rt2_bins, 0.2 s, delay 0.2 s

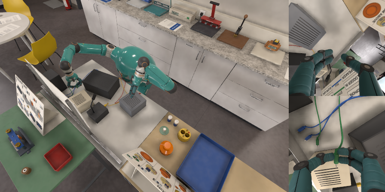R 565 -129 975, -2 3 -100, -98 22 2, 6, tips 0 -13 128, 12 9 130, -12 10 130. L 403 378 1159, 47 0 -88, 69 62 37, 20, tips 0 19 146, 12 -18 146, -12 -18 146. Base. Camera 795 806 1931, -46 -37 -81, -66 75 3

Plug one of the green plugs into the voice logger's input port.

0 115 147 132 126 127 83 255 128 128 128 128 128 128 128 128 128 128 128 128 128 128 128 213 128 128 128 128 128 128 128 128 128 128 128 128
